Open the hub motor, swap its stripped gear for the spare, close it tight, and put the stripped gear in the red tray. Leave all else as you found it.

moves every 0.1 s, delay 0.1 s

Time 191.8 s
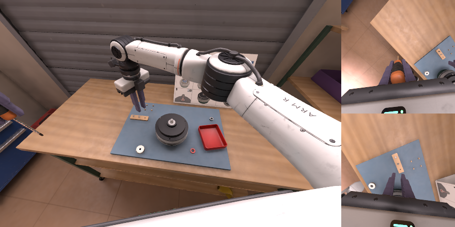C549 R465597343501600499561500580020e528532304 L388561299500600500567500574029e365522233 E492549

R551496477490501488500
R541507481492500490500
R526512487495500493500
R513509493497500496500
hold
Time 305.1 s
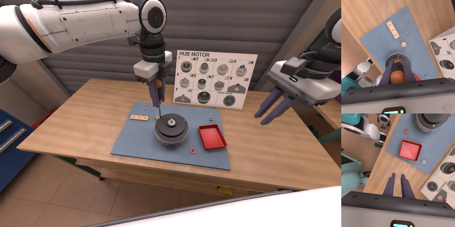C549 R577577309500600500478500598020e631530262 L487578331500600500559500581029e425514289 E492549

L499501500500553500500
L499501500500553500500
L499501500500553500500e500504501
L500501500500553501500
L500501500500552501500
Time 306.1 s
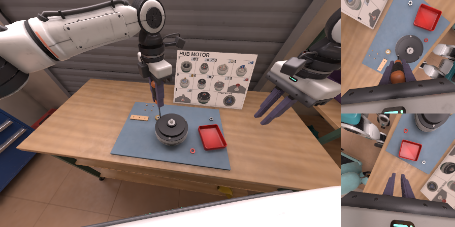C549 R577577309500600500478500598020e631530262 L487578332500600500546500411029e424520291 E492549

L500501500500554500500
L500501500500554500500
L501501500500555501500e501502500
L501501500500551501500
L500501500500532500500
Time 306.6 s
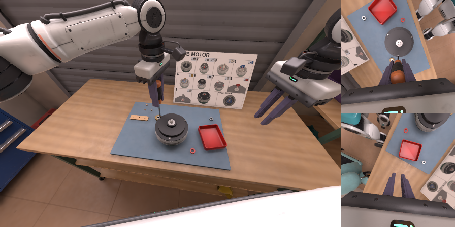C549 R577577309500600500478500598020e631530262 L487578332500600500451500413029e424521291 E492549

L500501500500513500500
hold
hold
L500501500500518500500
L500501500500533500500
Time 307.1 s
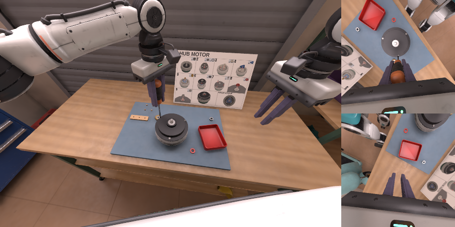C549 R577576309499600500478500598020e631530262 L487578332500600500434500425029e424521291 E492549

L500501500500538500500
L501501500500537500500e500500500
L501501500500524500500
hold
L500501500500505500500
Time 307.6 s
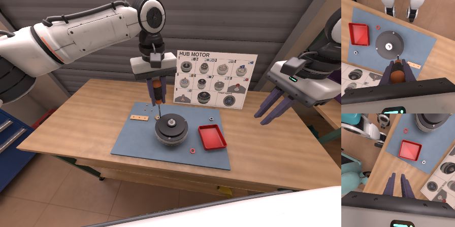C549 R577577309500600500478500598020e631530262 L487578332500600500406500466029e425522291 E492549

hold
hold
L500500500500500500500
L500499500500495500500
L500491499500490500500
L501482499500484500500
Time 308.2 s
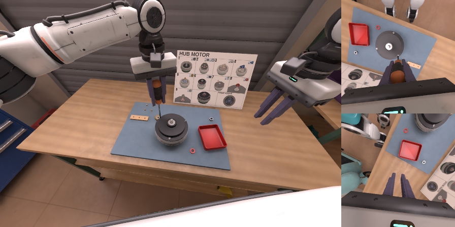C549 R577577309500600500478500598020e631530262 L487578332500600500407500464029e425522291 E492549

L503482500500471500500
L506487500500458500500e507489499
L508491499500452500500e508489499
L510493498500452500500e510492500
L512495498500452500500e511494500
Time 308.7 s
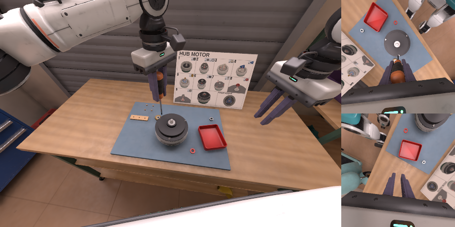C549 R577577309500600500478500598020e631530262 L489570332500600500445500416029e428517290 E492549

L512496499500452500500e511494500
L512497499500452500500e510493499
L512498498500452499500
L513499498500452499500
L513499498500452500500
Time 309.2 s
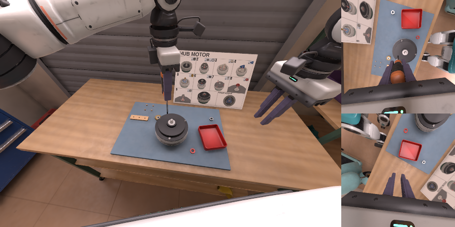C549 R577577309500600500478500598020e631530262 L496568331500600500534500406029e433514290 E492549

L513499498500452500500e512494499
L513499498500452500500e511493498
L512500498500452499500e511494499
L512501498500452499500
L513500499500451499500
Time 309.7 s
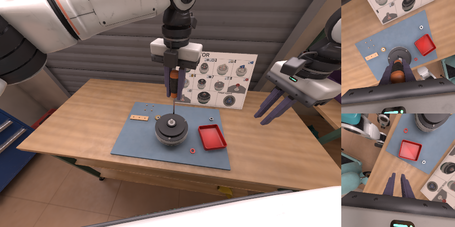C549 R577577309500600500478500598020e631530262 L503568330500600500596500470029e440511290 E492549

L513500498500451500500
L512502498500452500500e512495498
L512503499500452500500e511494497
L512503499500452499500e511496498
L512504498501452499500e511497499
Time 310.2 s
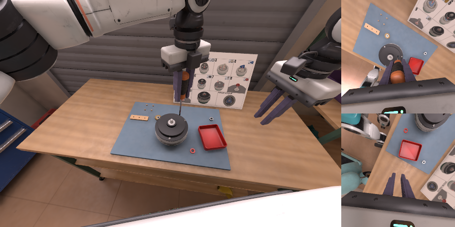C549 R577577309500600500478500598020e631530262 L510569329500600500581500559029e447509289 E492549

L511506498501452499500e508498499
L509507499500453499500e510499500
L506510499500456499500e505500500
L503511499500462500500e503501500
L501507499500478500500
